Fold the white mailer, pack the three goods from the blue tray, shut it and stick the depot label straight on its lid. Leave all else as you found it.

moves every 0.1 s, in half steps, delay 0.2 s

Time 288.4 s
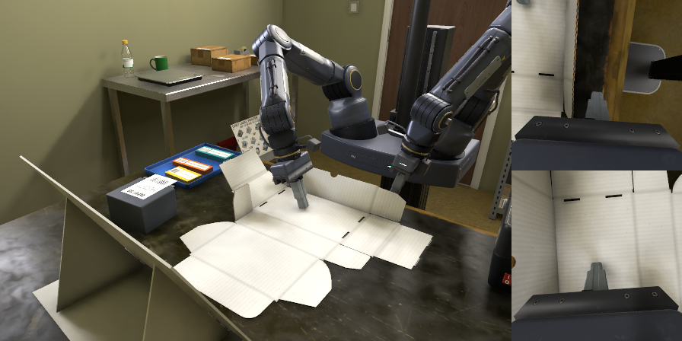C525 R529625468530593477439500420000e511537552 L586619472481597515561500579000e649507481

Le506504494
Le519512483
L502500501e529522472
Le533528468
Le534532466
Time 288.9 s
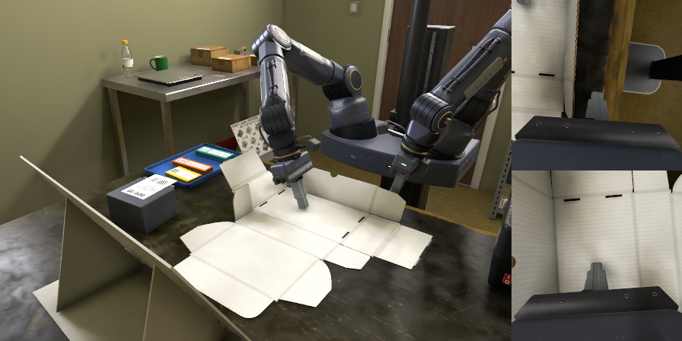C525 R529625468530593477439500420000e511537552 L586619472481597515561500579000e651508479

Le534534466
Le534538466
Le534544466
Le535548465
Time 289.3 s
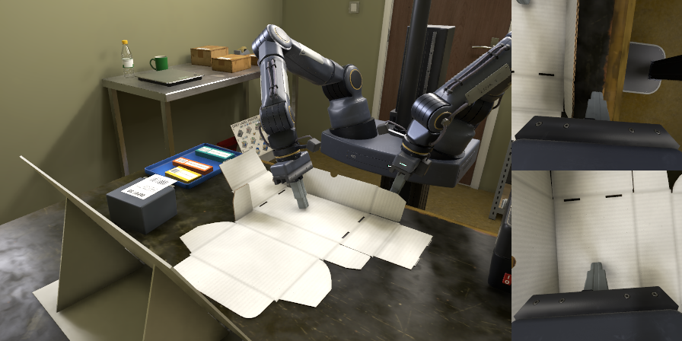C525 R529625468530593477439500420000e510537552 L586619472481597515561500579000e658514472

Le533554464
Le533560464
Le532568463
Le530576462
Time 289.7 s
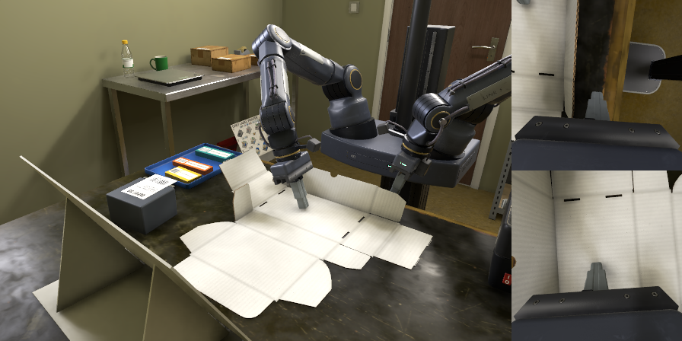C525 R529625468530593477439500420000e510537552 L586619472481597515561500579000e665524465

Le526580464
Le515558476
hold
hold
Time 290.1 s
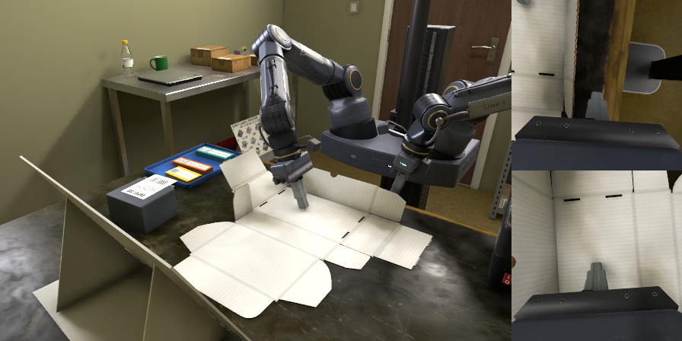C525 R529625468530593477439500420000e511537552 L586619472481597515561500579000e671539457

L499500497
L499502481
L497504464
L492504452
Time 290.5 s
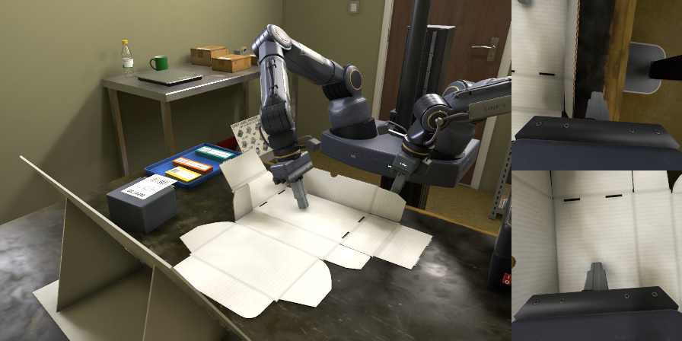C525 R529625468530593477439500420000e511537552 L586619471481597515561500579000e672542456

L486502447
L481502442e484524487
L477500437e478524486
L465500440e466526484
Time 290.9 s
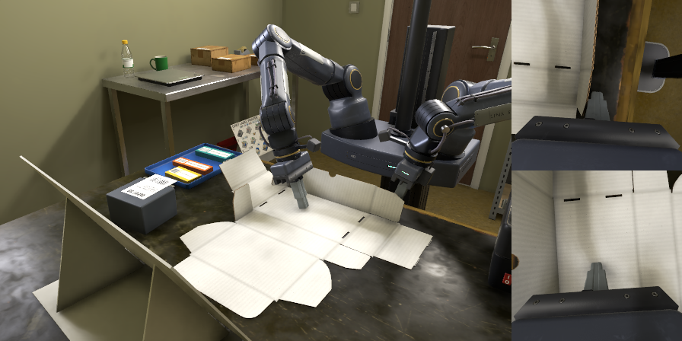C525 R529625468530593477439500420000e511537552 L583620461481597515561500579000e671544455

L453498452e452522483
L443500467
L436498479
L435498499
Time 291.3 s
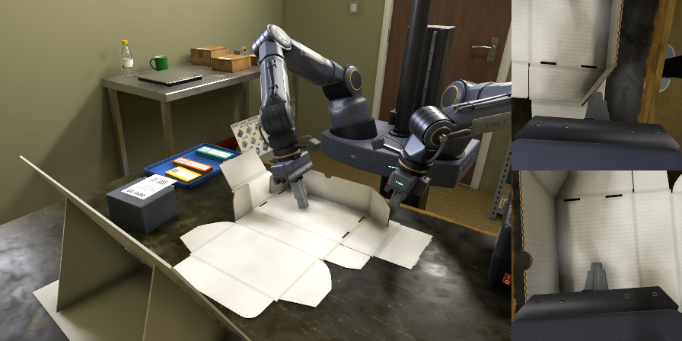C525 R529625468530593477439500420000e511537552 L575620450481597515561499579000e664550451

L436498513
L442498527
L449500539e457506499
L463500548e468504501
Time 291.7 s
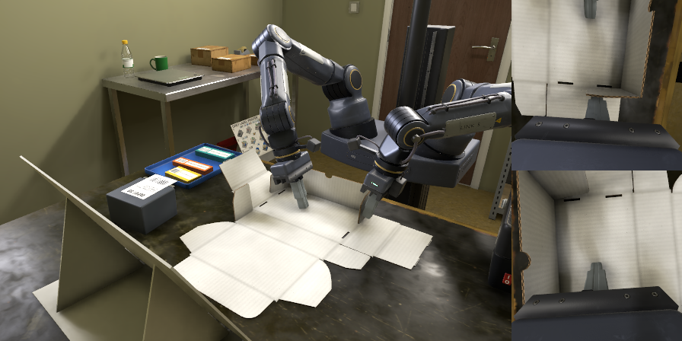C525 R529625468530593477439500421000e511537552 L562620450481597515561499579000e651552450

L474498552e478498502
L487498552
L494498553
L504500548
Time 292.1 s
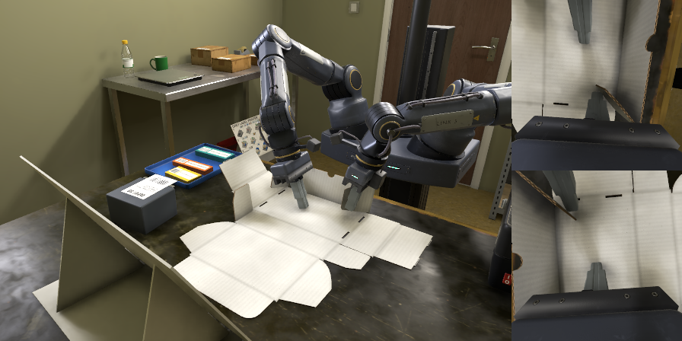C525 R529625468530593477439500421000e511537552 L555620460481597515561500579000e644552450

L509494537
L505468507
L495440477
L493424462500498500500e501480507
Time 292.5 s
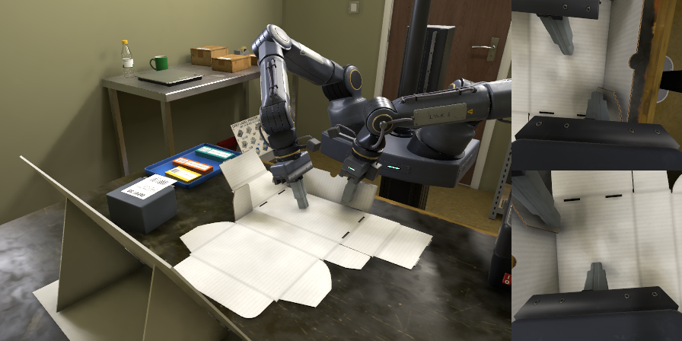C525 R529625468530593477439500420000e511537552 L556619468481597515561500579000e643549451

L498424458501492498500
L508444436501464494500
L514468412502432488500
L517490398501412485500e492484507
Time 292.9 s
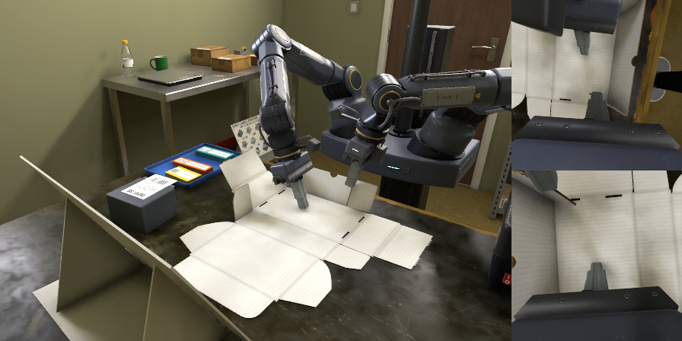C525 R529625468530593477439500420000e511537552 L555604460481597514557499582000e644544452

L518498396501408485500e482494504
L518504396501406485500e473498504
L517508398502406483500e462506502
L513532405501410485500
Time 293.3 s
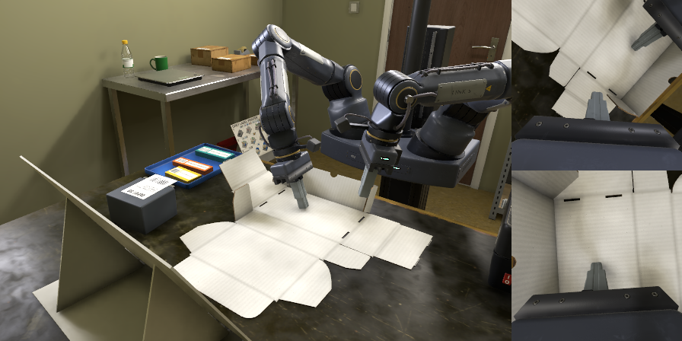C525 R529625468530593477439500421000e511537552 L558602438486599505497495600000e643540454

L508560413501416485500
L503586427500426487500
L498594442500438488500
L499566465499460493500
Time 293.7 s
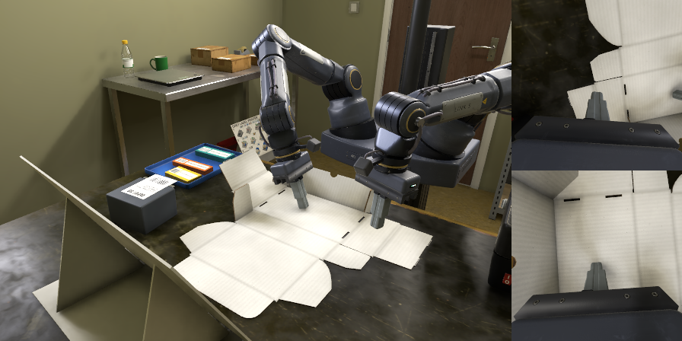C525 R529625468530593477439500421000e511537552 L560610419496600501438497578000e633544454

L500524488
hold
hold
hold
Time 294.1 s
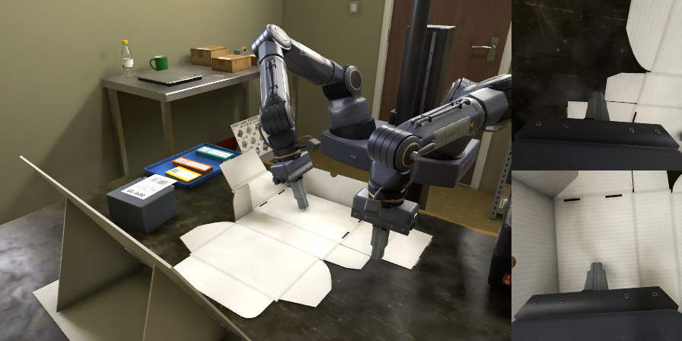C525 R529625468530593477439500421000e511537552 L560621412500600500421500561000e625552454

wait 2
L499514502
L498528504
L495530504
L494520503e496518498
L491510509
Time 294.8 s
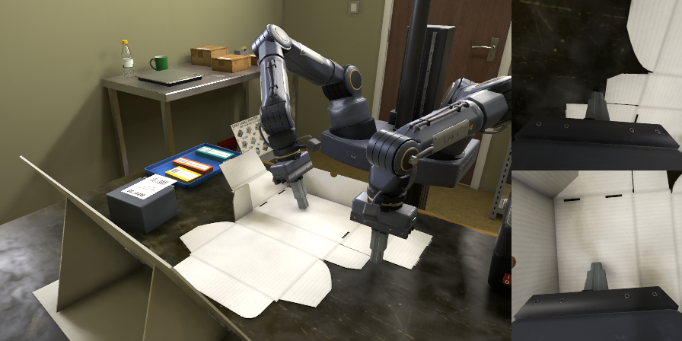C525 R529625468530593477439500421000e511537552 L559623412500600500421500561000e625554453

L489502512
L486498513
L491492509
R501516503 L493480508
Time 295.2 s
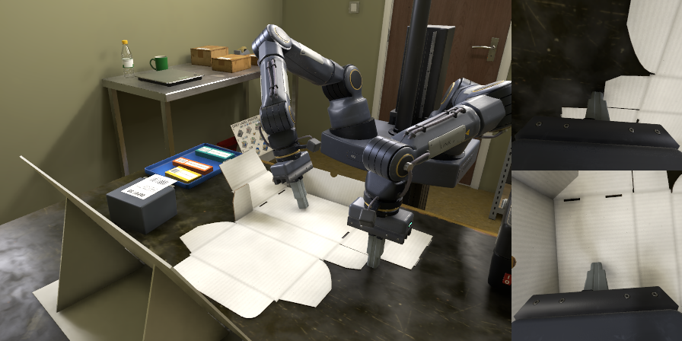C525 R529625468530593477439500421000e511537552 L558627413500600500421500561000e624556453

L493468510
L489460512
L489462512
L501488503
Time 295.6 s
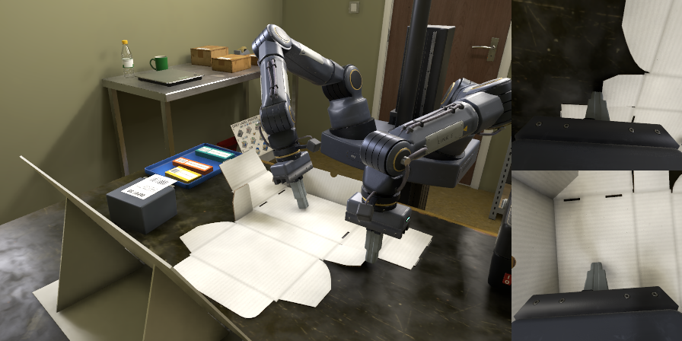C525 R529625468530593477439500421000e511537552 L557623414501600500421501561000e624554454

L514518492
L517540489
L507540495
L494526506
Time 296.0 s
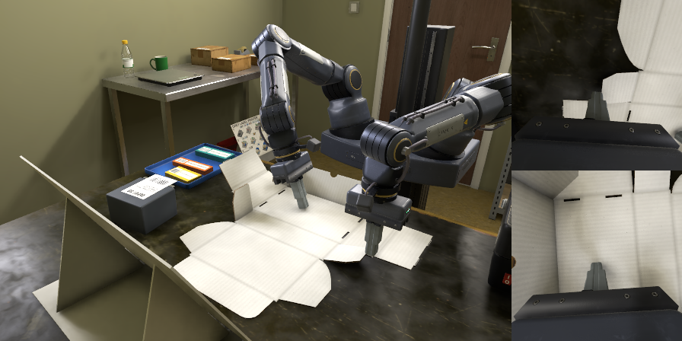C525 R529625468530593477439499421000e511537552 L557621414500600500421500561000e624553454

L483506514
L482484515
L485470515e494496503
L478454520503500504500
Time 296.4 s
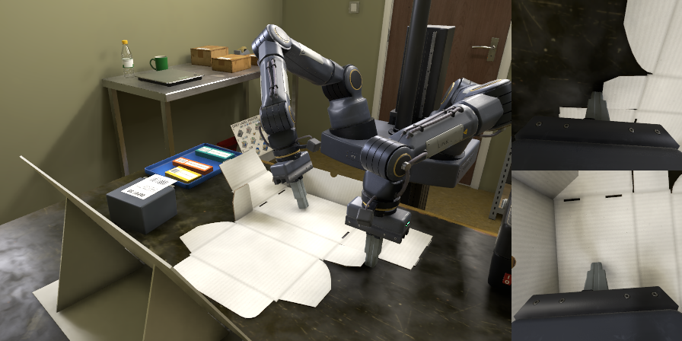C525 R529625468530593477439500421000e511537553 L557627414500600500421500561000e623555454

L470450525504500505500
L459448534507502508500
L450456541508502511500
L442470548509500512500
